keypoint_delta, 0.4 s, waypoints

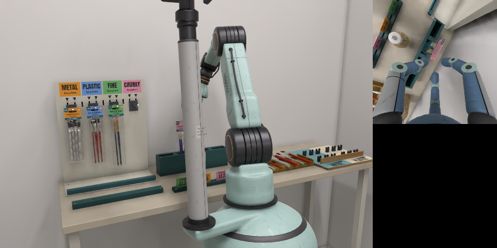R 15 242 1413, -37 92 -10, -40 -7 91, 32, tips 0 -24 147, 21 12 147, -21 12 146. Base. Camera 1410, 0 20 98, 100 1 0

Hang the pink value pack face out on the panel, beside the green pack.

R495517498494498510502499491t500506500i496497500m504497500 B499500500
